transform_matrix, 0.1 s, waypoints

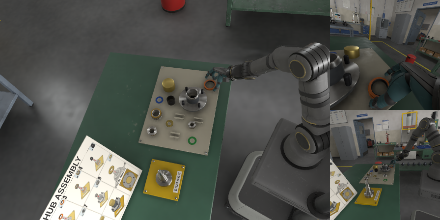R 507 -128 16, 33 45 -83, 81 -58 0, 45, tips 13 0 104, 13 79 106, 5 37 62. Base. Camera 201 484 1059, 35 -33 -88, -84 -52 -14
matrix: 0.484 0.813 0.325 0.507 0.674 -0.583 0.453 -0.128 0.558 0.000 -0.830 0.016; gripper: 0.045; thumb: 0.013 0.000 0.104; index: 0.013 0.079 0.106; middle: 0.005 0.037 0.062
base: 0.000 0.000 0.000

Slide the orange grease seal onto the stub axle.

matrix: 0.480 0.816 0.323 0.507 0.678 -0.578 0.454 -0.127 0.557 0.001 -0.830 0.012; thumb: 0.013 -0.001 0.104; index: 0.013 0.078 0.105; middle: 0.005 0.037 0.063
